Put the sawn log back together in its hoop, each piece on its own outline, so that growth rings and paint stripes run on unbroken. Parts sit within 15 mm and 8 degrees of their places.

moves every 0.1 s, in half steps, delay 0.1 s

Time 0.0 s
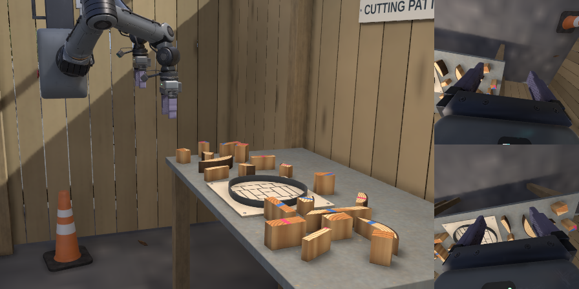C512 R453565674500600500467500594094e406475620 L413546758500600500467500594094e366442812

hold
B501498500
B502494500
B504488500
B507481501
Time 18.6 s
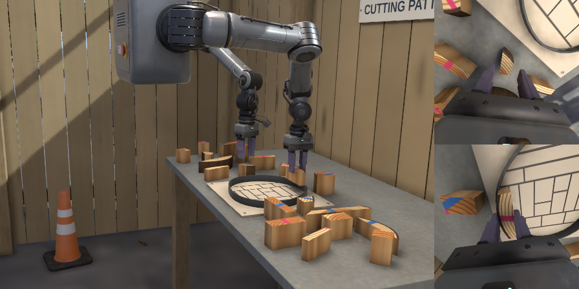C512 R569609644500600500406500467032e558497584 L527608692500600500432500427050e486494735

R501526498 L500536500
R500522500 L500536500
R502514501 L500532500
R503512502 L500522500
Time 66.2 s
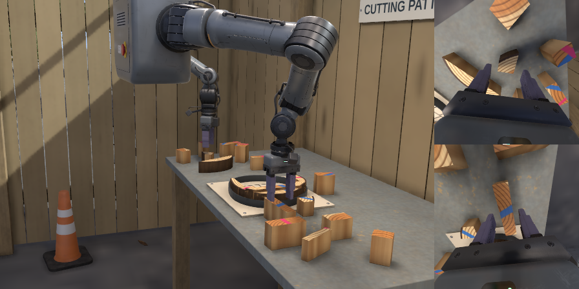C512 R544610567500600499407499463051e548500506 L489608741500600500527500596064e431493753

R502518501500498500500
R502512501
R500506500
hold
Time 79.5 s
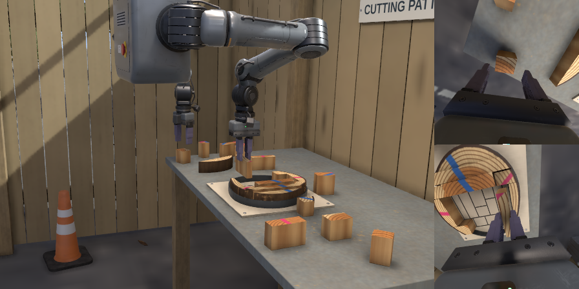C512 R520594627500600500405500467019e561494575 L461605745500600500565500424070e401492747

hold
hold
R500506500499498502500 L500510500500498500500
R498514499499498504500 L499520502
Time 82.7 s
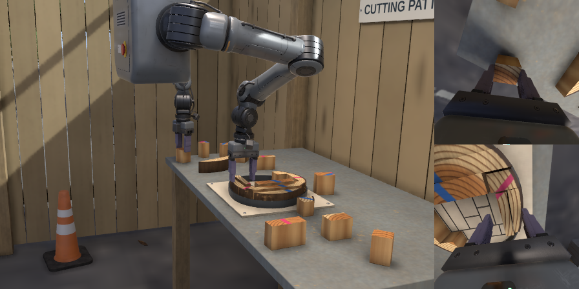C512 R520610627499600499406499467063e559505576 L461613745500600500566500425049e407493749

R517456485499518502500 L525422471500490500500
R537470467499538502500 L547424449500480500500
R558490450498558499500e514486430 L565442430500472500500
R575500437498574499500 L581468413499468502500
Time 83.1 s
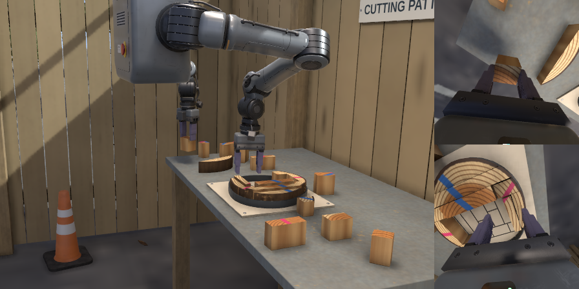C512 R528604620498600499400498494063e562501565 L471598734501600500576500435049e408492750

R585500429498586499500 L588490407499466502500
R591500424498592499500 L590500404500464500500
R592502422498592499500e492494395 L588502403500464500500
R588502424499590497500e487492406 L588500403500464500500
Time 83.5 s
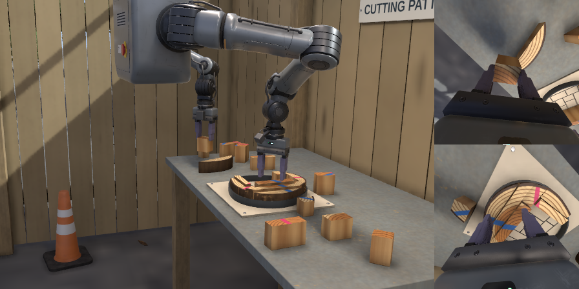C512 R547604603498600499419499559063e562500541 L490597714500600500590500457049e439494753

R585504429499586497500e484494421 L588500403500462500500
R568512443501570498500 L587500404500462500500
R551518457501552498500 L587500404498464499500
R530514474500532500500 L589500406498464499500
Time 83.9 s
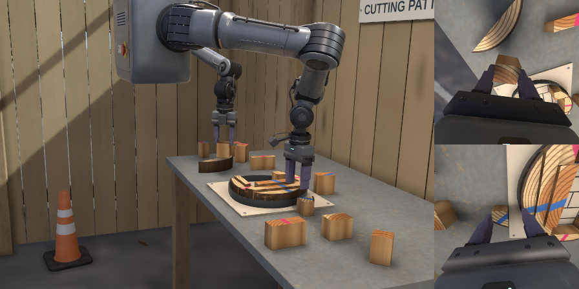C512 R562606591499600500458500591063e559500529 L508597695500600500598500481049e463497748

R514504490501514498500 L589500406500464500500e620506427
R504500498499504497500 L590500404500464500500e617486418
L589500406500464500500e601496412
R499500502500500500500 L583500411500466500500e580512414
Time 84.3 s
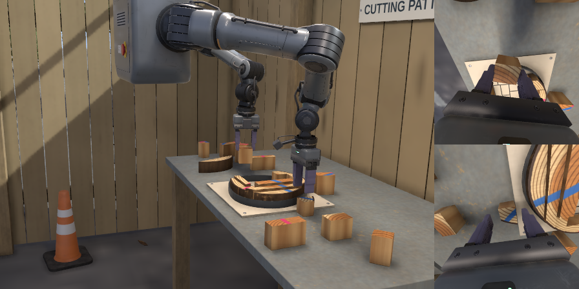C512 R565607589500600500469500595063e558501526 L530597671500600500599500512049e495498727

R500500500 L575502415500468500500e566512417
L560510434499474497500
L540514455499484497500
L522510479500492500500
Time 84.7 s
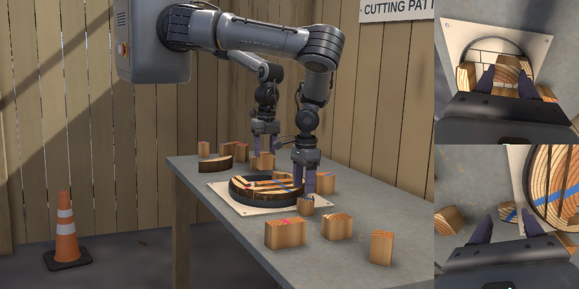C512 R565607589500600500469500595063e558501526 L543599656500600500595500531049e506502712

L510504492500496500500
L503500499
hold
hold
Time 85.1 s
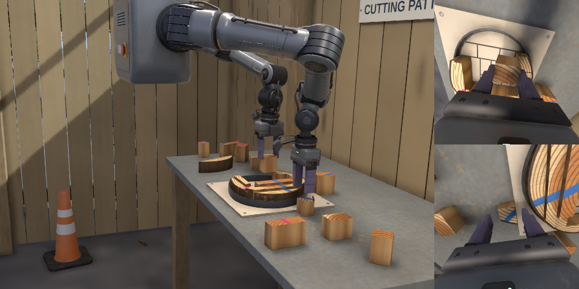C512 R565607589500600500469500595063e558501526 L545599655500600500595500533049e507502711

hold
R500510500 L499506502
R497520501 L499514502500498500500
R497530501 L499524502
R500536500 L500528500
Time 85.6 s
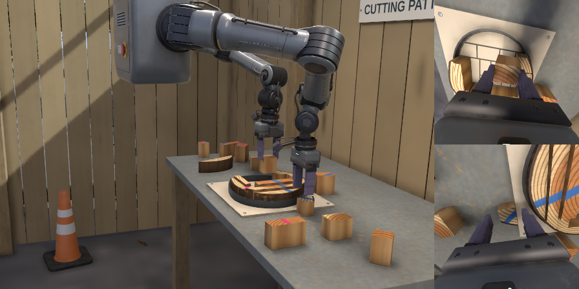C512 R564610589500600500469500595063e558503527 L544601655500600500594500533049e506504710

R500536500 L500530500
R500530500 L500530500
R500520500 L502532501
R500512500 L503532499
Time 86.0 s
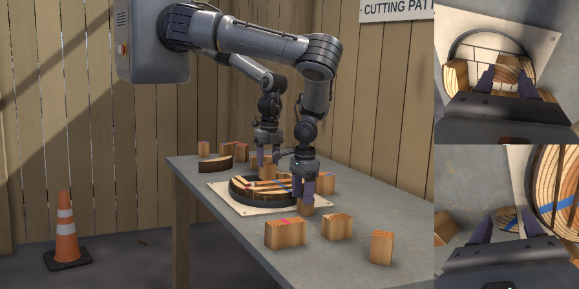C512 R564617589500600500469500595063e558506528 L544607655500600500594500533049e506507709

R500506500 L503526499
L503516499
L503508502
L502506501
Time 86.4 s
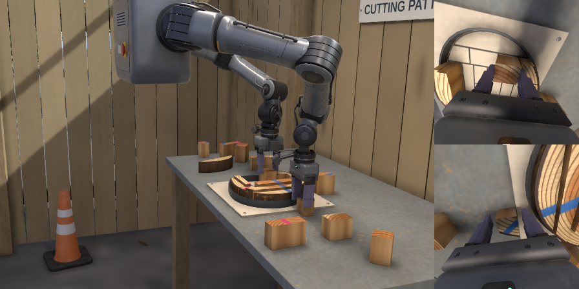C512 R564619589500600500469500595063e558507529 L545613655500600500594500533049e506510708

hold
hold
R500500500500500500473 L500502500500500500514
hold
hold
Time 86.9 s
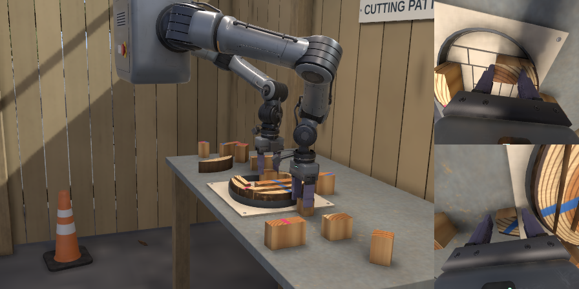C512 R564619589500600500469500595063e558507529 L545614655500600500594500533050e506511708

hold
hold
hold
hold
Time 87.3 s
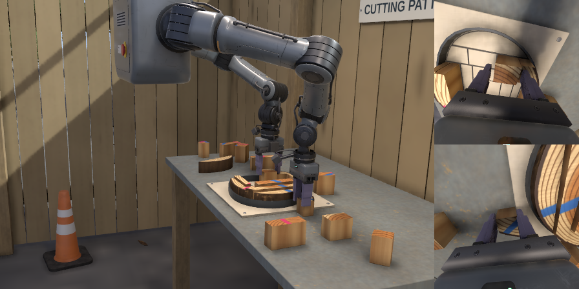C512 R564619589500600500469500595043e558507529 L545614655500600500594500533063e506511707

R500500500500500500492
R500494500 L500492500
R500484500e503486499 L500480500
R500460500500498500500e503474495 L498470503500498500500
R499428504500494500500e503460485 L495462507500494500500
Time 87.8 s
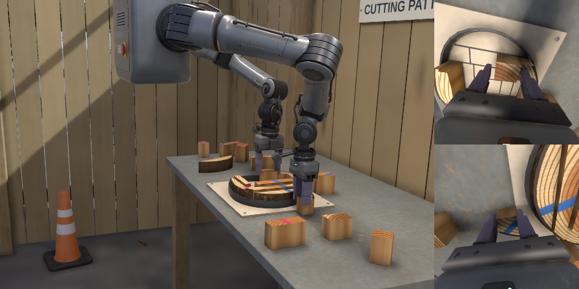C512 R564614589500600500468500595043e558504528 L545610656500600500594500534063e506509709

R491412513500482500500e505450489 L486468520500482500500
R481412524500464500500 L470486540502462501500
R471434539499442502500 L454498563500442500500e458500561
R463466550499424502500 L439500582500424500500
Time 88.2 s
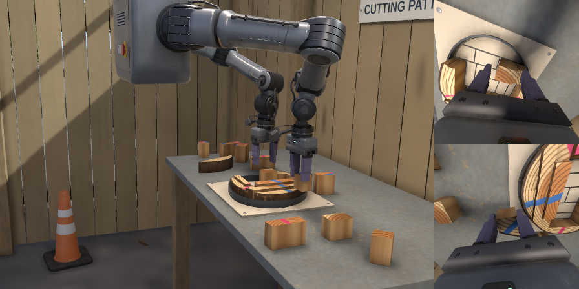C512 R561597594500600500443500582043e560494529 L539606664500600500581500558063e500507718

R458488558500414500500 L432500596500414500500
R454496560500408500500e515492566 L427500600500408500500
R454500560500408500500e514490572 L428500598500406500500
R457500560500408500500e510492574 L428500598500406500500
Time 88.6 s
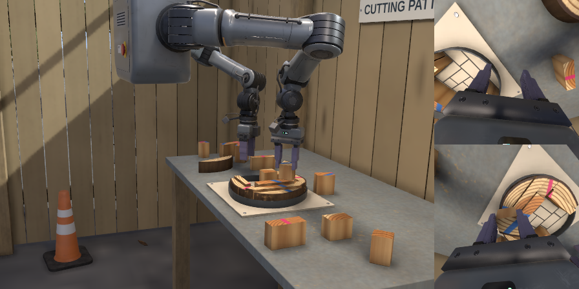C512 R552595606500600500407500536043e562493539 L525605683500600501534499594063e486508733

R455500559500406500500e506492577 L428500598499408502500
R455500559500406500500e502492579 L428500598500408500500
R455500559500408500500e499492577 L435504589500416500500
R455500559500408500500e494488580 L445508574500430500500
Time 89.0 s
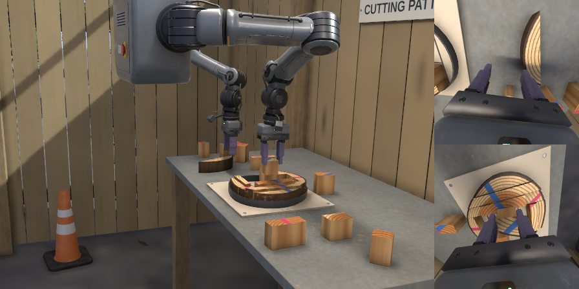C512 R541595620500600500410500457043e564491560 L508606707500600500458500591063e456506749

R457500560500406500500 L461510553500450500500
R457498560500406500500 L479508531500470500500
R455500559500408500500 L490506515500486500500
R458500558502408501500e478484575
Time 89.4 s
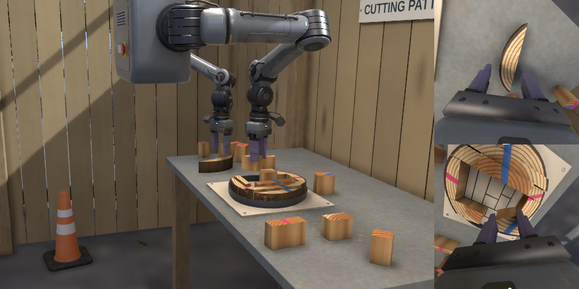C512 R531595634500600500460500408043e560489578 L502608715500600500435500576063e447505751

R459506557502412501500
R461514553500418500500 L501500498500500500500
R466518542500432500500
R477516530502452501500
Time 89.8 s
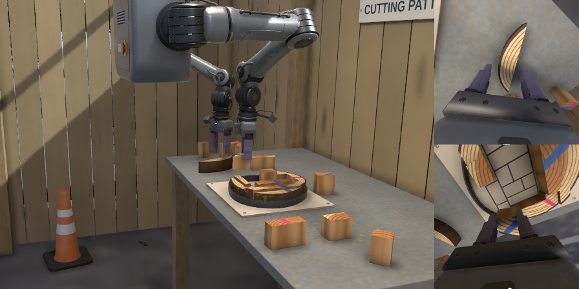C512 R522598645500600500521500402043e554487593 L501608715500600500435500576063e447505751

R490512515500474500500
R495504507500490500500
R497500501
hold
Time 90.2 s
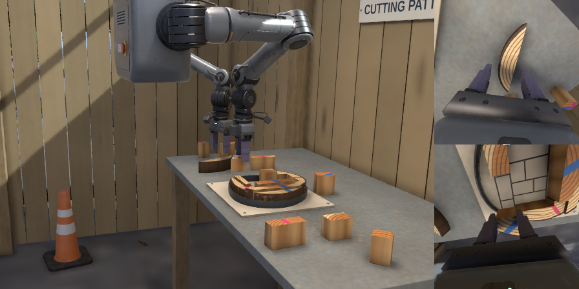C512 R520599647500600500532500405043e553488596 L502608715500600500435500576063e447505751

R500500500500500500500
hold
R500500500
hold
hold
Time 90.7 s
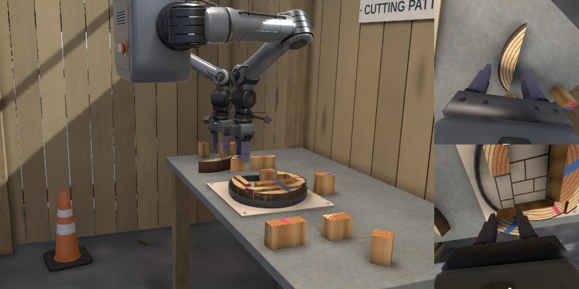C512 R520599647500600500532500405043e553488596 L502608715500600500435500576063e447505751

R500506500500498500500 L499510502
R500514500 L499520502
R500522500500498500500 L499530502
R502528501 L500536500
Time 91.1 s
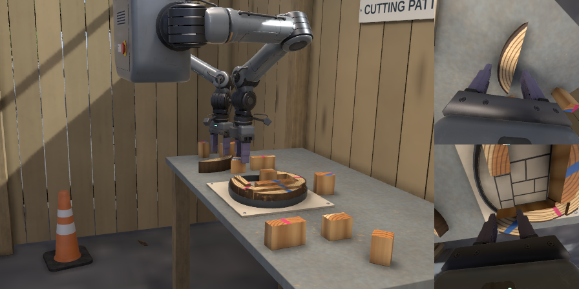C512 R520602647500600500534500406043e553490596 L501612715500600500435500576063e448506750

R500536500 L500536500
R500542500 L498532499
R498544499e492524512 L500522500
R499542497501500498500e493524507 L500512500e506506499
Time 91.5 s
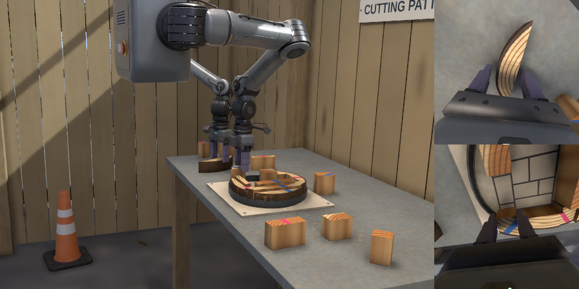C512 R520611647500600500534500406043e551496598 L501619715500600500435500576063e449510749

R498532496e497530498
R499520497e500524493 L502500501
R498512499e501518496
R498506499e502516494
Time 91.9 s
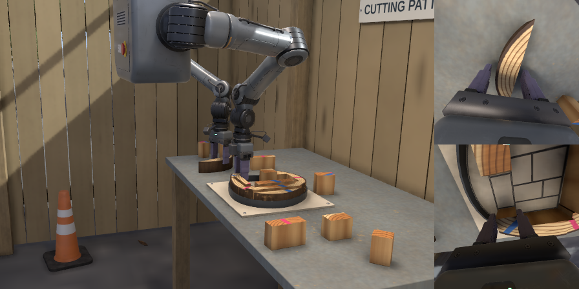C512 R520617647500600500534500406043e551501597 L501619715500600500435500576063e449510749

Re502510494
hold
hold
hold
R500502500500500500521 L498500499500500500472
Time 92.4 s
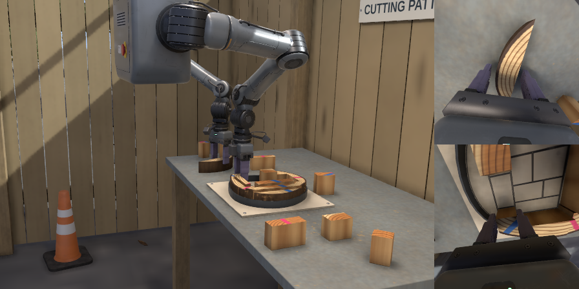C512 R520617647500600500534500406043e551502596 L502619715500600500435500576063e449510749

hold
hold
hold
hold
hold
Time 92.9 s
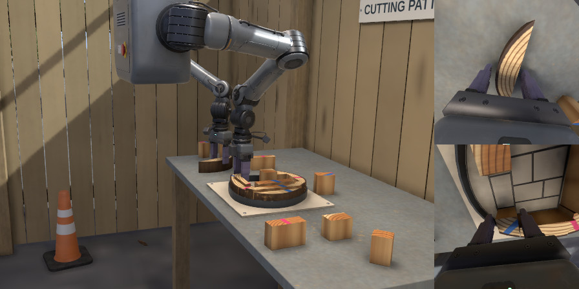C512 R520617647500600500534500406063e551502597 L501619715500600500435500576055e449510749

hold
hold
R500492500 L500494500500502500492
R500480500 L501484498
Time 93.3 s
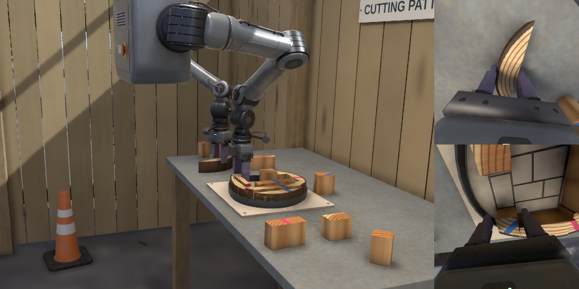C512 R520616647500600500534500406064e551502596 L501619715500600500435500576042e449510749

R501464498 L506460495500512500500
R502444497 L509428487500528500500
R509444487 L514412476500548500500
R521466469 L522418464500568500500
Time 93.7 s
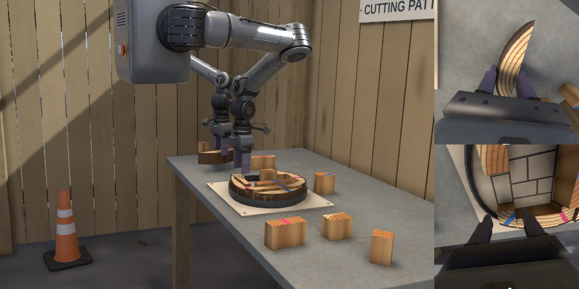C512 R521606645500600500534500406064e554495593 L503605712501600500453500588042e449505751

R535488442 L526442455499582502500e545476494
R550498416 L528470452501590503500e556486490
R562500402 L528490452502592501500e557500483
R566500393 L528500449500592500500e558494482
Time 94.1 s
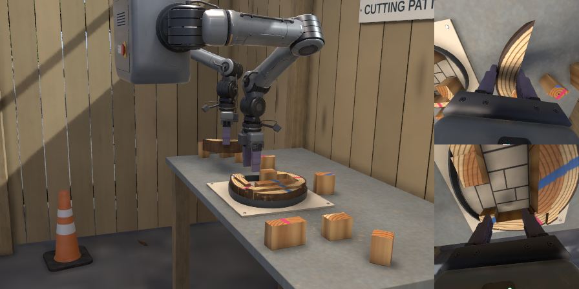C512 R531604628500600500534500406064e561491577 L509597702500600500518500598042e460502748

R566500390e523492370 L527500450500592500500e566480477
R568500389e513504361 L528498452500592500500e562482477
R568502387e498514354 L527500450499594502500e556494475
R567502388e485508362 L527500450499592502500e551498475
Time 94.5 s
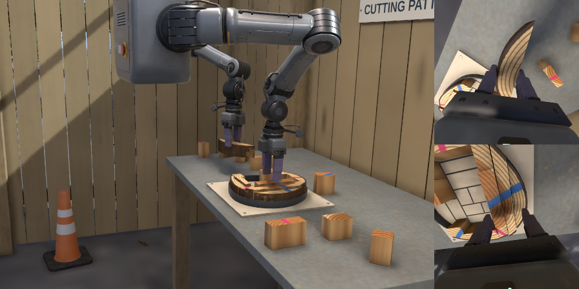C512 R546604604500600500534500406064e563491546 L515597691499600500578500562042e473499743

R567502388e474508368 L527500453500592500500e552496470
R570500390e464502379 L527500453500594500500e553490468
R568500389e457506389 L527500450498594499500
R568500389e452508397 L528498452498592499500
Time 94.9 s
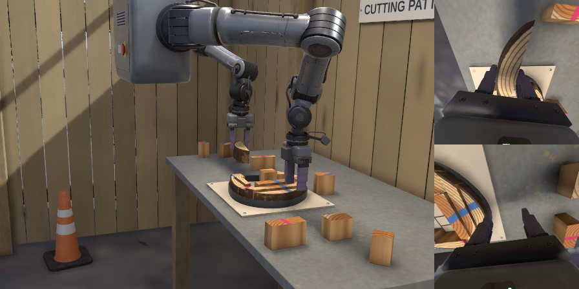C512 R562604579500600500534500406064e556492519 L521597680500600500600500495042e485498736

R566500390e454498415 L526498452500592500500
R566500393e457496432 L527498450500594500500
R561500404e461504444 L527500453500592500500
R548500419 L525502456500586500500
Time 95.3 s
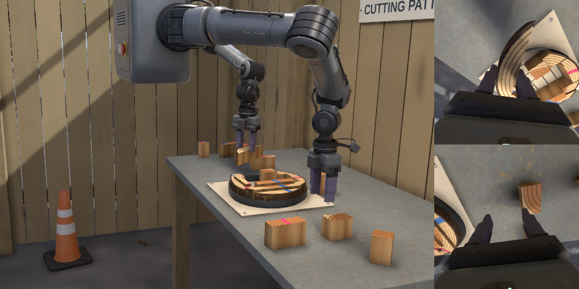C512 R576604556500600500534500406064e546492503 L527597669500600500572500431042e496495727

R534500443 L520506463500574500500
R521500469 L518512471498556499500
R511502488 L510512482498536499500e511512483
L503506492500518500500e503508495
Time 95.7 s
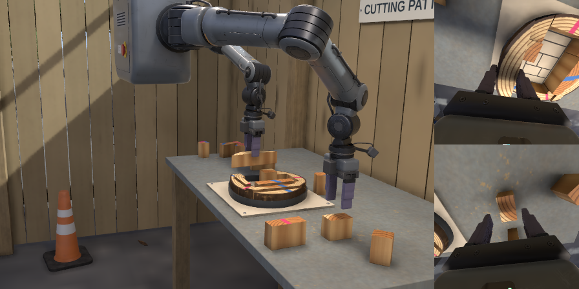C512 R581604547500600500534500406064e544492499 L531599663500600500536500407042e501496720

L501500498500506500500e501502498
Le499500502
L502498501500500500500
L500500500
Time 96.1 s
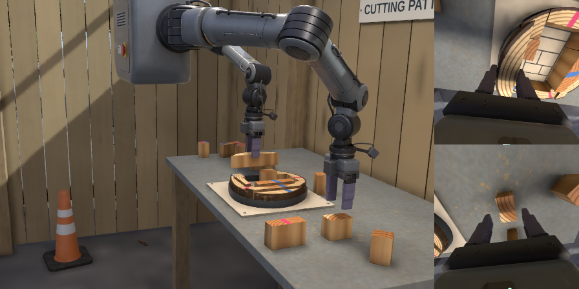C512 R581604547500600500534500406064e544493499 L531599662500600500533500406042e501496720

hold
hold
R500510500 L502506501
R498520499 L502514501501500498500
R498530499 L500522500
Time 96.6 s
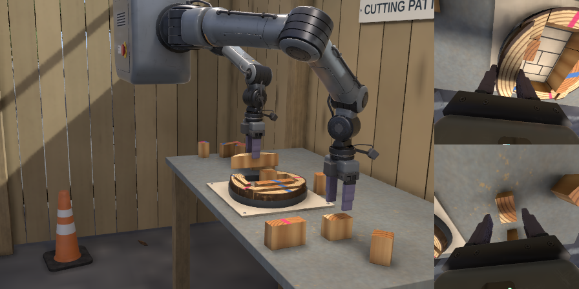C512 R581606547500600500534500406064e544493499 L531600662500600500533500406042e501497720

R500536500 L500526500
R500536500 L500534500
R500530500 L500542500
R501520498 L500546500
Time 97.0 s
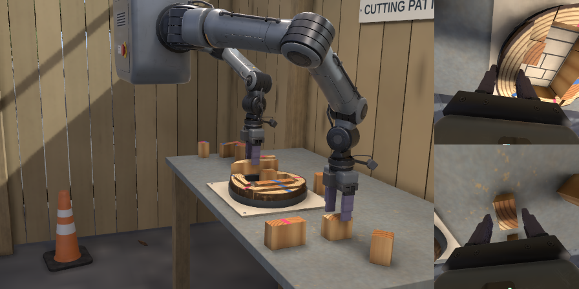C512 R581613547500600500534500406064e545496502 L531607663500600500533500406042e501501719

R501512498 L500544500
R500506500 L500532500
L494524501
L496516502500500500500
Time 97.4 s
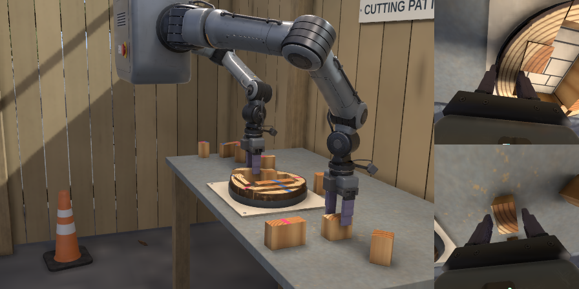C512 R581616547500600500534500406064e546498503 L531616662501600500533500406043e501507717

L499508502
hold
L499502502
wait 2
R500500500500502500473 L500502500501498503510
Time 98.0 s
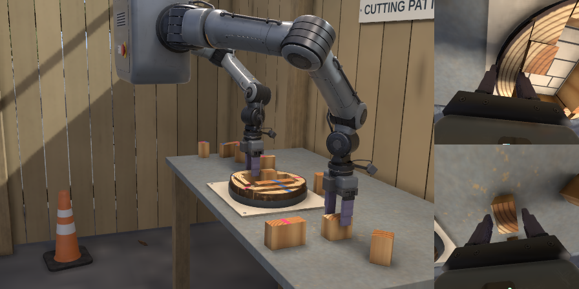C512 R581616547500600500534500406064e546498503 L531617662502600500533499406042e501507717

L500502500501498503508
hold
hold
hold
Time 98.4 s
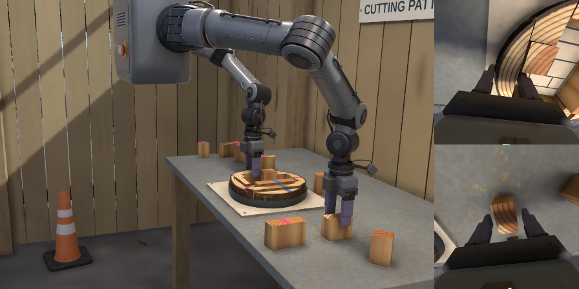C512 R581616547500600500533500406064e546498503 L531617662501600500534500406051e501508717

hold
hold
hold
R499494502500500500492 L500492500
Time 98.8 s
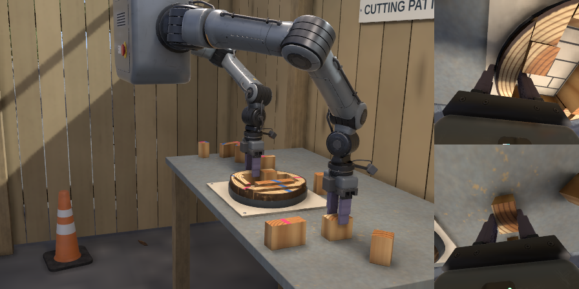C512 R581616547500600500533500406043e546498503 L531617662500600500534500406050e501508717

R499484502 L500482500
R498460511 L499462502
R491428523 L499440504
R477410547e499462494 L499440519
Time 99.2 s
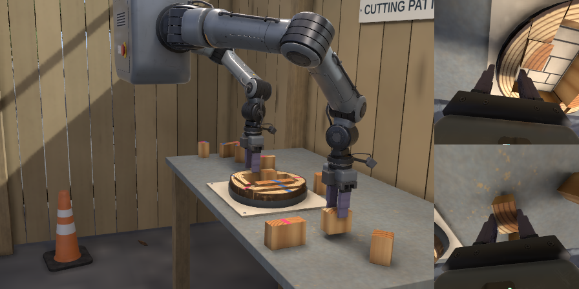C512 R580607549501600500533500406043e544494500 L531609663501600500534500406050e501503719

R464412574 L496462538500498500500
R453434597 L489482565500496500500e463476547
R446464611 L485492596500494500500e447476560
R443488619 L483498617500492500500e432480567
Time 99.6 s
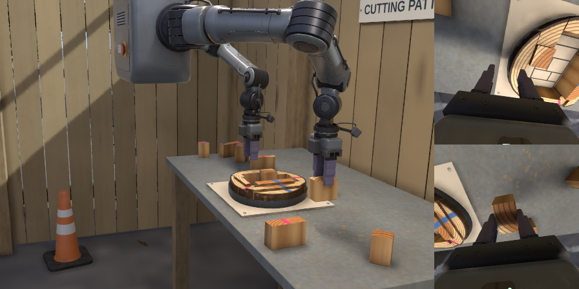C512 R570592569501600500533500406043e550489507 L529603677501600500536500407050e493497729

R440498619 L481502627500490500500e424486565
R442500617 L481500627499492502500
R444500617 L481500627500492500500
R444500617 L482500628500490500500
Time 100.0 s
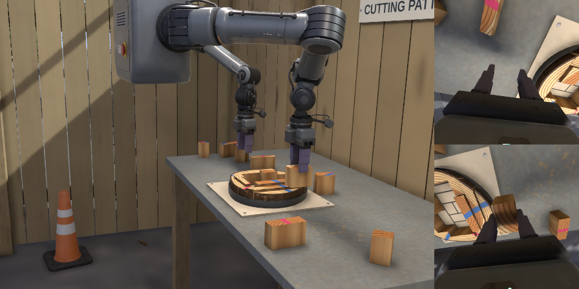C512 R559592592500600500533500406043e558490523 L526603702500600500542500409050e480494740

R443500619 L480500629500490500500
R444498617e515510624 L480500629500492500500e440488527
R443498616e504508626 L481500627500492500500e449488521
R443500616e494510626 L482500628500492500500e457490514
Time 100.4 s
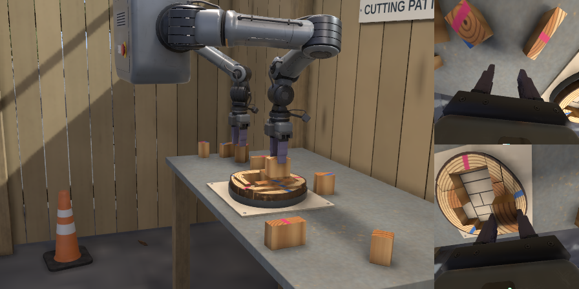C512 R545592621500600500533500406043e564494557 L521603734500600499549499413050e461492749

R443502616e483494631 L481500630502492501500
R448508608502502501500e476488617 L482500628502490501500
R458516590 L483498624501490498500
R469520563 L484500608501492498500
